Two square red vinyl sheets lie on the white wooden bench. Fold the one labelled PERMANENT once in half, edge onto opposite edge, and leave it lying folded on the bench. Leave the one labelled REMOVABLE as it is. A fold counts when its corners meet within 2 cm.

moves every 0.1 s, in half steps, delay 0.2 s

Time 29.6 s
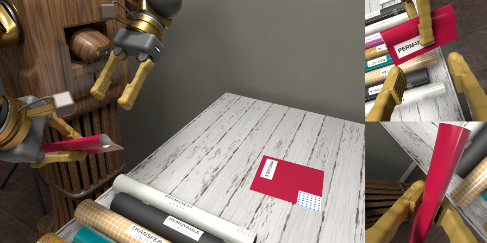C528 R461572352541571558490566426002e370504349 L472554367459571443419500558055e493486471

R496496501561608589500
R496498501560608587500
R496498501560606587500e578468519
R496498501558604584500
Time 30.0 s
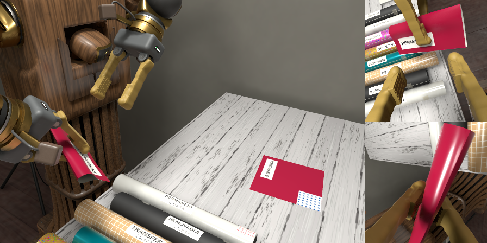C528 R461572352541571558427563475002e376495352 L472554367459571443419500558055e493486471

R497496503556598579500
R498496501546578564500
R497498503527550541500
hold
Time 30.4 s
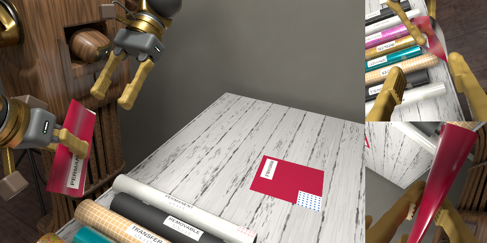C528 R461572352541571557410522538002e383488356 L472554367459571443419500558055e493486471

hold
hold
hold
hold
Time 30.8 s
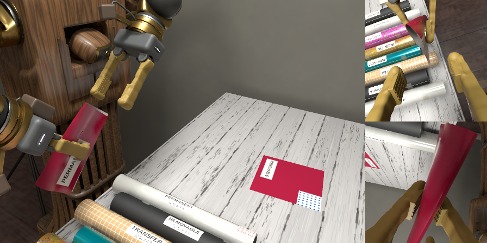C528 R461572352541571557419500558002e387485359 L472554367459571443419500558055e493486471

L492508493498500499500
L484520485499500498495
L475536472
R496498501 L471544464500500500492
L471544464
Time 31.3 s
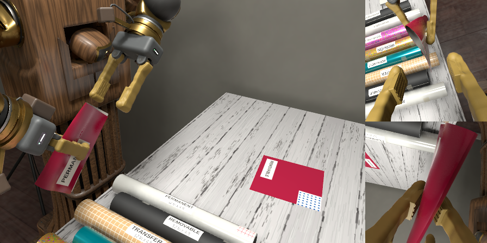C528 R461572352541571557419500558002e387485359 L471557365459571443419500558050e492488469

L474540469498500499490
L479528479
L485518487
hold
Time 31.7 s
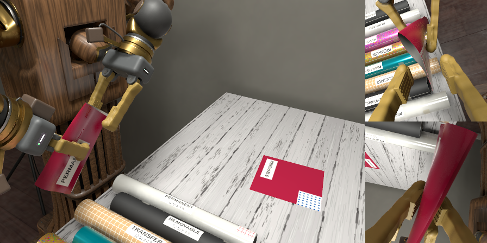C528 R461572352541571557419500558002e387485359 L467563360459571443419500558035e490492464

L494504498
hold
L497500503500500500465
L497498503
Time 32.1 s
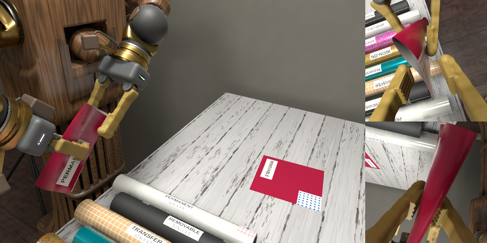C528 R461572352541571557419500558002e387485359 L466565358459571442419501558035e489494461

hold
hold
hold
hold
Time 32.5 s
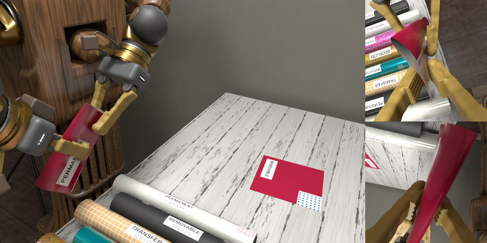C528 R461572352541571557419500558002e387485359 L466565358459571442419501558001e489494461

R498498501500500500538
hold
hold
hold
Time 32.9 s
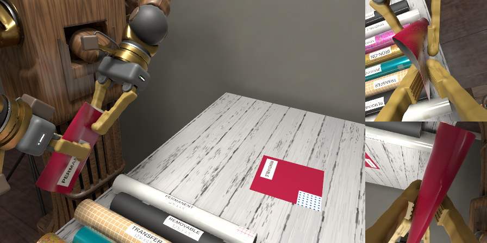C528 R461572352541571557419500558014e387485359 L466565358459571442419501558001e489494461

R495496503
hold
R494496500500502500505
R490484493
R484470483502502499500
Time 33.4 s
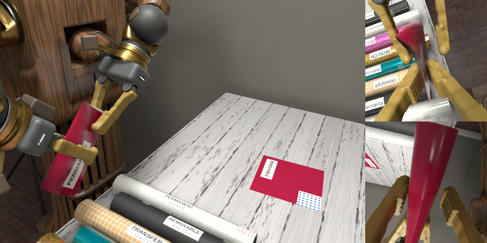C528 R461572352541571557419500558040e387485359 L466565358459571442419501558001e489494461

R478448475
R477432472501500498490
R480418477
R485414487500500500467
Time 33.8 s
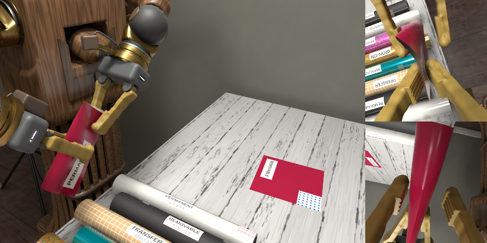C528 R459567349542570558419500559045e384484360 L466565358459571442419501558001e489494461

R494422500
R502440513500500500476
R509464519
R508482521
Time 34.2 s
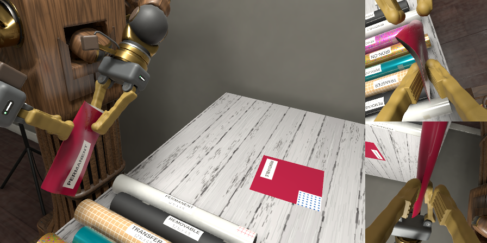C528 R458556347542570558419500559011e382480363 L466565358459571442419501558001e489494461

R506492514
hold
hold
hold
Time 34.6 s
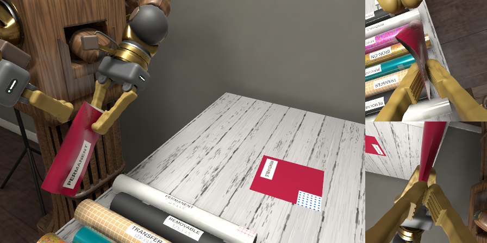C528 R459552349542570558419500559000e382478365 L466565358459571442419501558001e489494461

hold
R505502506
R510506507
R514510510
R512512514
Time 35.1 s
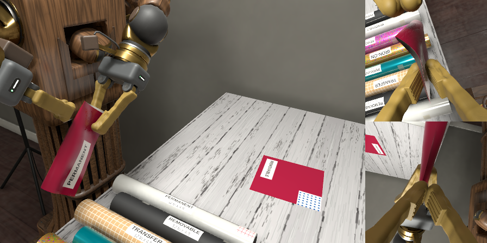C528 R460552350542570558419500559000e383478365 L466565358459571442419501558001e489494461

R508514517
R503514520
R500516521
R500518521
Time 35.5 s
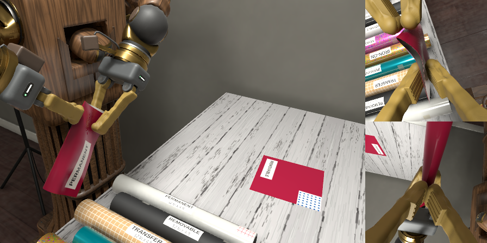C528 R462554351542570558419500559000e384478365 L466565358459571442419501558001e489494461

R502518521
R503516520
R502510515
R499506510
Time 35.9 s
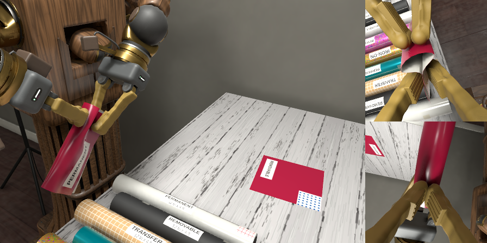C528 R463557355542570558419500559000e385478364 L466565358459571442419501558001e489494461

hold
hold
hold
R493492496
R487484488499500502530
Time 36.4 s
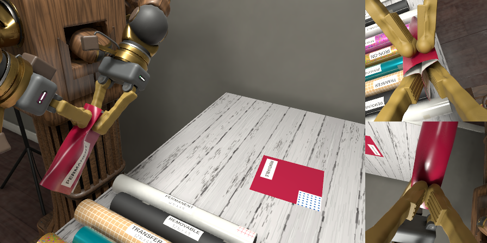C528 R464558356542570558419500559000e385478364 L466565358459571442419501558001e489494461

R480474477
R476470470500500500540
R474478469500500500540
R474494469500500500540
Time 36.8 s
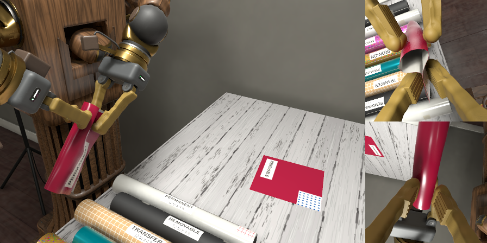C528 R462555353542570558419500559038e384478365 L466565358459571442419501558001e489494461

R476516474500500500528
R479532479500500500505
R485548487
R490554493498500499469
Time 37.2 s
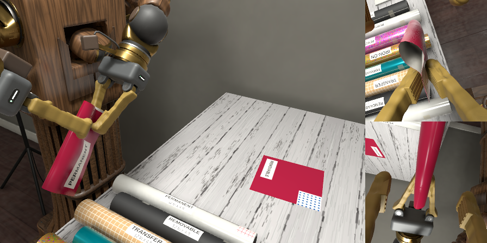C528 R458556348542570558419500559081e382480363 L466565358459571442419501558001e489494461

R492548498
R496536501498500499460
R497522503500500500470
R498512506
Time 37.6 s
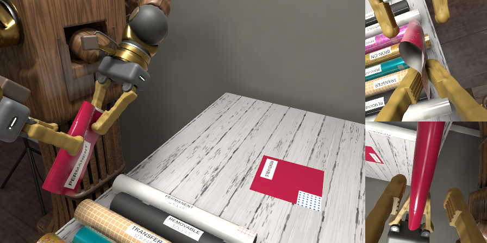C528 R458563347542570558419500559046e383483360 L466565358459571442419501558001e489494461

R500506506
hold
hold
R497498503500500500490
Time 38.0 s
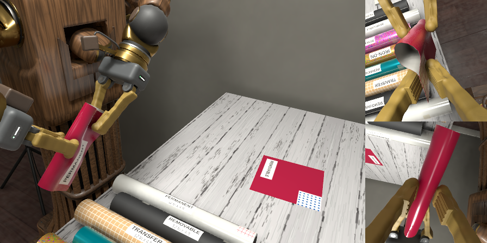C528 R458566347542570558419500558021e384484359 L466565358459571443419501558001e489494461

R497498503500500500490
R497498503500500500494
R497500503498500501494
R497500503498500501495
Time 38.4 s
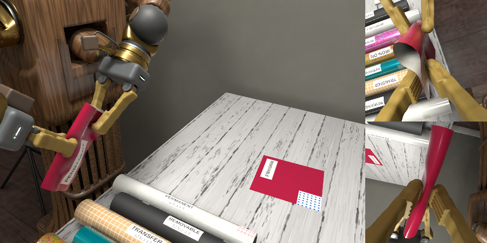C528 R458566347542570558419500558010e384484359 L466565358459571443419501558001e489494461

hold
R497498503500500500500
hold
hold
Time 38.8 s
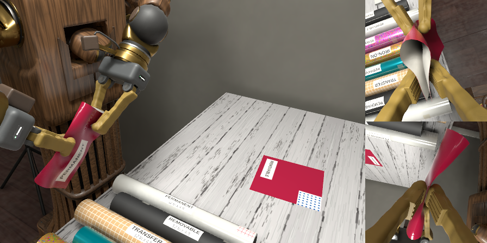C528 R458566347541571558419500558002e384484360 L466565358459571442419501558001e489494461

hold
hold
hold
hold
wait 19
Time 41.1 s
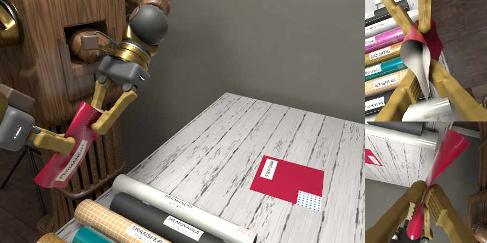C528 R458566347541570558419500558002e384484359 L466565358459571442419501558001e489494461

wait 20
L497498503500500500540
L497498503500500500540
L498498501500500500540
R495498503 L497498503500500500540
L497498503500500500530
